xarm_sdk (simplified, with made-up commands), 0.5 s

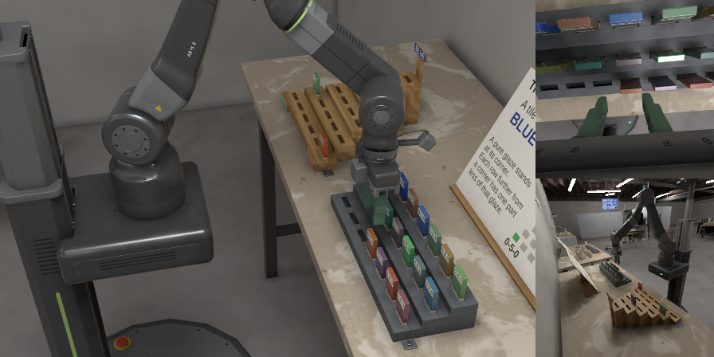R 469 -209 948, 1 1 -100, 1 -100 -1, 45. Base. Camera 88 -1206 1802, 14 79 -59, 98 -20 -3
arm.set_servo_cartesian([469.0, -209.4, 947.8, -179.6, -0.4, 0.3])
arm.set_gripper_position(347)
base.move(0.0, 0.0, 0.0)

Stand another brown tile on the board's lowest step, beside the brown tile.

arm.set_servo_cartesian([466.7, -219.6, 927.4, -180.0, -0.3, 0.4])
base.move(0.0, 0.1, 0.0)
